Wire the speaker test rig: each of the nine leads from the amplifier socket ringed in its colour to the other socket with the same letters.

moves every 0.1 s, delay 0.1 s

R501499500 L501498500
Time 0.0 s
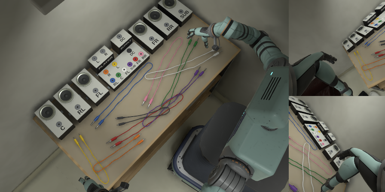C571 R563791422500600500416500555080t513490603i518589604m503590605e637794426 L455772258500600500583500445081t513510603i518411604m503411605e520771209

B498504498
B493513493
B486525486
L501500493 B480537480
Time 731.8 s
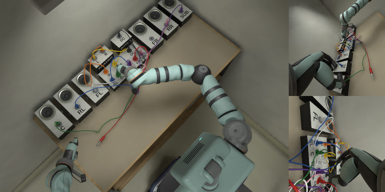C571 R476819399520584550408499538012t514522591i514557591m505537562e563788377 L428800298501597526496526404013t514478590i514443591m505463562e446757195

R489504465484503507500
R489508465484503507500
R489511465484503508500
R490513466484503508500
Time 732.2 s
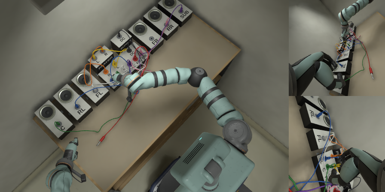C571 R471822383512595527410499543012t514522591i514557591m505537562e559790375 L428800298501597526496526404013t514478590i514443591m505463562e446757195

R490513466484503508500
R490513465484503509500
R489514465484503509500
R490514466484503509500e496516492
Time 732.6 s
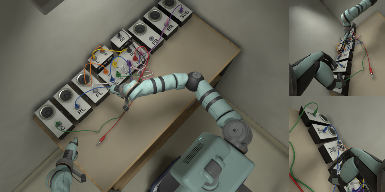C571 R465828367500600503412499548012t514522591i514557591m505537562e557797372 L428800298501597526496526404013t514478590i514443591m505463562e446757195

R490514465484503509500
R490514465485503509500
R490515466485503509500
R490515465485503510500
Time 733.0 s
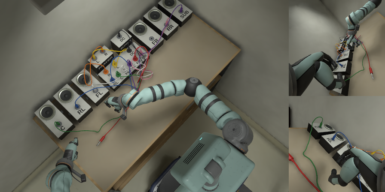C571 R459835350487597480415499552012t514522591i514557591m505537562e556805368 L428800298501597526496526404013t514478590i514443591m505463562e446756195

R490515465485504510500
R490515466485503510500
R491515468486503510500
R493511475490503508500
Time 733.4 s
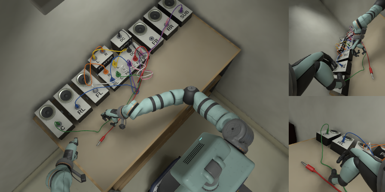C571 R454842334472587459418500557012t514522591i514557591m505537562e556817361 L428800298501597526496526404013t514478590i514443591m505463562e446756195

R496506483493502505500
R499503491496501503500
hold
R501499500
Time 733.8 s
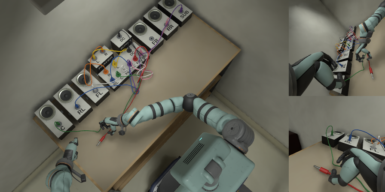C571 R451846326464579451419500559012t514522591i514557591m505537562e556824356 L428800298501597526496526404013t514478590i514443591m505463562e446756195

hold
hold
R499502496
R496506492
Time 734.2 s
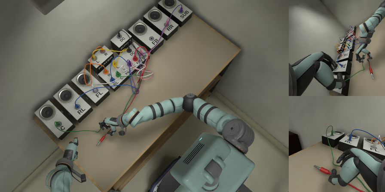C571 R451846326463579451419500559012t514522591i514557591m505537562e556824356 L428800298501597526496526404013t514478590i514443591m505463562e446756195

R492512488
R490516485
R493516488
R497515493
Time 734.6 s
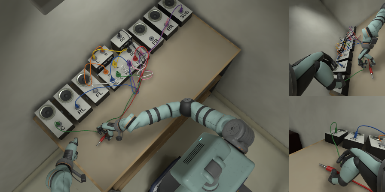C571 R447853320464579450419500559012t514522591i514557591m505537562e553826351 L428800298501597526496526404013t514478590i514443591m505463562e446756195

R499510497
R501505499
R502502500
hold
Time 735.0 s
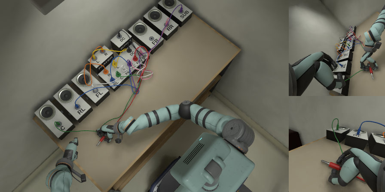C571 R446857319463579451419500559012t514522591i514557591m505536562e552828348 L428800298501597526496526404013t514478590i514443591m505463562e446756195

hold
hold
Rt500505500i500495500
hold
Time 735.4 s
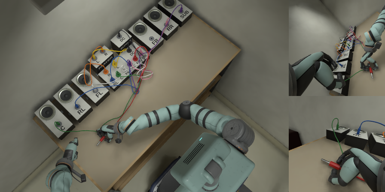C571 R446857319463579451419500559012t514522591i514557591m505536562e553828348 L428800298501597526496526404013t514478590i514443591m505463562e446756195

hold
Ri501495500
Ri501495500
Rt500501500
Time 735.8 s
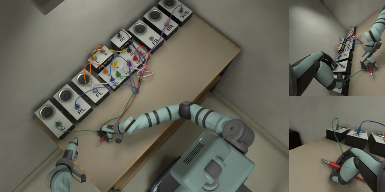C571 R446857319463579451419500559004t514527591i515552592m505536562e553828348 L428800298501597526496526404013t514478590i514443591m505463562e446756195

Rt500501498i500497498
Rt502510494i502490493m500500498
Rt503518489i504483488m501500497
Rt503520488i504482487
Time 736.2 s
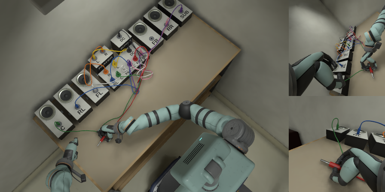C571 R446857319463579451419500559002t515528590i516549591m505536561e553828348 L428800298501597526496526404013t514478590i514443591m505463562e446756195

Rt502517491i503484490m500500497
Rt502513494i503488494m500500497
Rt501509496i502491496
Rm500500497
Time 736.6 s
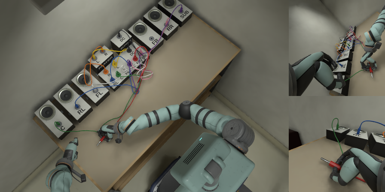C571 R446857319463579451419500559002t515528590i515549591m505536557e553828348 L428800298501597526496526404013t514478590i514443591m505463562e446756195

hold
hold
Rm500500498
R501497500
R501496500
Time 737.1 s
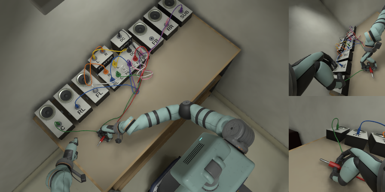C571 R446857319463579451419500559002t515528590i517549592m505536555e553828348 L428800298501597526496526404013t514478590i514443591m505463562e446756195

R501492500
R501487500m500501499
R503482502501500499500e497491508
R506477507502500498500
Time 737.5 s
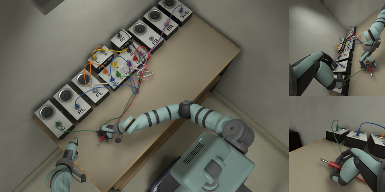C571 R446855319463579451420500559002t515528590i517549592m505537553e552827349 L428800298501597526496526404013t514478590i514443591m505463562e446756195

R511475516504499497500
R516475526507499495500
R521475533509498493500t502510495i501489493
R523475537510498493500t502512494i501487492
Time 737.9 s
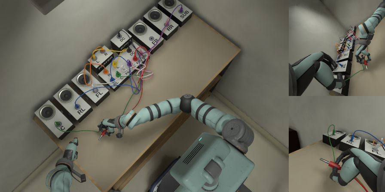C571 R450845326468584456419500559002t515528590i517549592m505537553e553821356 L428800298501597526496526404013t514478590i514443591m505463562e446757195

R524475539511498492500t502515492i502485490
R524475540511498492500t503517491i503484489
R524476540511498492500t503519489i504482487
R525476540512498492500t503520487i505481485
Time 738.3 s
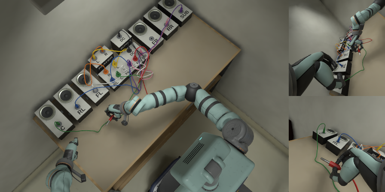C571 R460835344479593469417500556002t515528590i515549591m505537553e559811367 L428800298502597526496526404013t514478590i514443591m505463562e446757195

R525478540512498492500
R525482541511498492500
R525486541512498492500
R526489542513498492500t502517491i504484489
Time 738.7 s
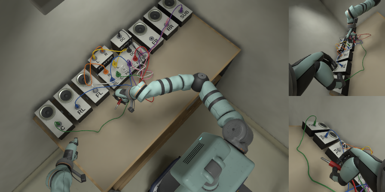C571 R471826362490599486416500554002t515528590i515549591m505537553e566801375 L428800298502597526496526404013t514478590i514443591m505463562e446757195

R526491543513498492500t502512494i503487492m500501499
R526492542513498492500t501508496i502490494
R527493542513498492500
R527493543513499492500
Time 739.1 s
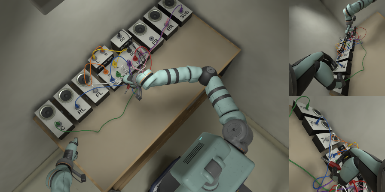C571 R482823382503600505414499551003t515528590i515549592m505538552e574795380 L428800298501597526496526404013t514478590i514443591m505463562e446757195

R526493543513499492500t501510495m500500501
R526493542513498493500t502512494i503488492
R526493541513498493500t502515493i503486491
R527493542513498493500t502517491i504484489
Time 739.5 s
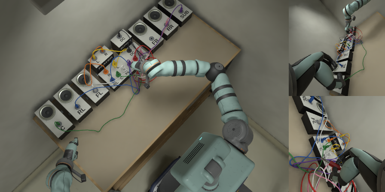C571 R494820402513596525413500549003t515528590i515549591m505538552e582791382 L428800298501597526496526404013t514478590i514443591m505463562e446757195

R527494543513498493500t502519489i504482487
R526494542513498493500t503520487i505481485
R525494542514498493500e512492502
R524494542514498493500e511494501
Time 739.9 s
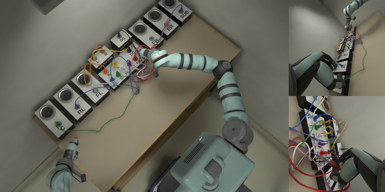C571 R506818421522587543411500546002t515528590i515549591m505538553e590789383 L428800298501597526496526404013t514478590i514443591m505463562e446757195

R520496540513498494500t502520488
R513499538512499494500
R505502536512499495500
R497504534512498495500
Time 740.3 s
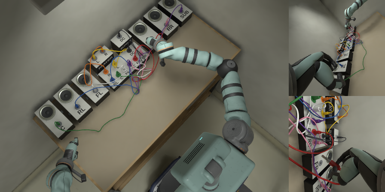C571 R514817441529574560410500543002t516529590i515549591m505538553e593787384 L428800298501597526496526404013t514478590i514443591m505463562e446757195

R493506531511498495500
R492507528510499496500
R494510521508499497500
R496512513505499499500
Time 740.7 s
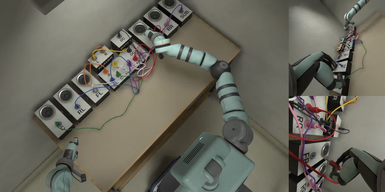C571 R512819456533562572409501542002t516529590i515549591m505538553e585790383 L428800298501597526496526404013t514478590i514443591m505463562e446757195

R498514506503499500500
R500515501t501516491i504483488m500500499
R501512499t500512494i503487492
R500508499t499508496i502490494
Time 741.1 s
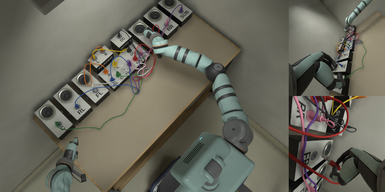C571 R511826460533557575409500540002t516529590i515549591m505538553e582793382 L428800298501597526496526404013t514478590i514443591m505463562e446757195

R500504499
Rt500508496
hold
hold
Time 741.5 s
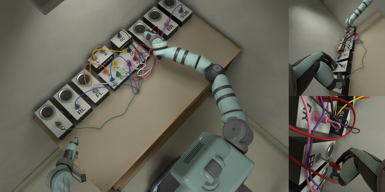C571 R511829460533557575409500540003t515528590i515548591m505538552e581794381 L428800298501597526496526404013t514478590i514443591m505463562e446757195

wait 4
R501498498
hold
hold
hold
R501499499503500498500
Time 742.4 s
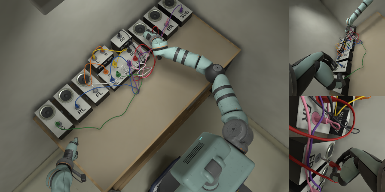C571 R510829460533557575408500540003t515528590i515548591m505538552e581794381 L428800298501597526496526404013t514478590i514443591m505463562e446757195

R501500498507500497500
R500501497510500496500
R500502497512500495500
R500502498511500496500
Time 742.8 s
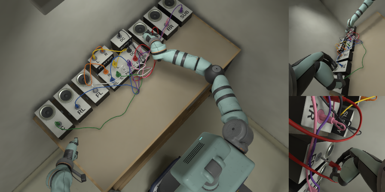C571 R510829460536547581408500540003t515528590i515548591m505538552e581796381 L428800298501597526496526404013t514478590i514443591m505463562e446757195

R500501498509500497500
hold
hold
hold
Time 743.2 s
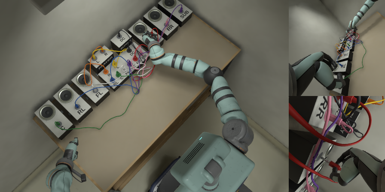C571 R510830459537537585408499540003t515528590i515548591m505538552e580799380 L428800298501597526496526404013t514478590i514443591m505463562e446757195

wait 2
R501500499
R501502499
R501504499
R501504499
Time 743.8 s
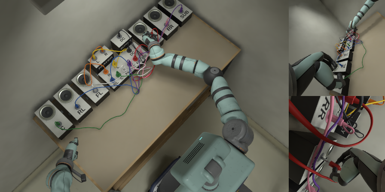C571 R510831459537537585408499540003t515528590i515548591m505538552e580799380 L428800298501597526496526404013t514478590i514443591m505463562e446757195

hold
hold
hold
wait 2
R502501500
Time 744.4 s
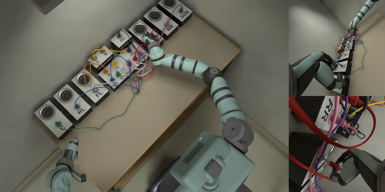C571 R510832459537537585408499540003t515528590i515548591m505538552e580800380 L428800298501597526496526404013t514478590i514443591m505463562e446757195

R502503500
R502505500
R502506500
R501507500t501510496i502489493m500500501
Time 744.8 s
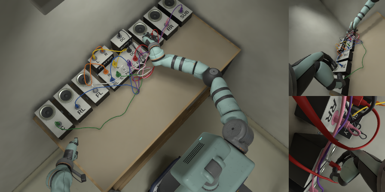C571 R510834460537537585408499540003t514528590i515548591m505538552e580801379 L428800298501597526496526404013t514478590i514443591m505463562e446757195

R501507500t502512495i503487492
Rt501514493i502485490
Rt503516491i501483487
Rt504518490i503482486
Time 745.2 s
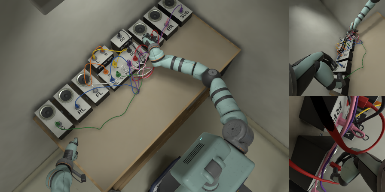C571 R510836460537537585408499540003t513528590i516549592m505538553e579802379 L428800298501597526496526404013t514478590i514443591m505463562e446757195

Rt505520488i504480484
Rt505520489
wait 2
Rt502511495i502489493
R501498499t500500499i500499500
Rt500499500i500501500e497497500
R502497500t500498500i500502500
R502493500t500498500i500502500
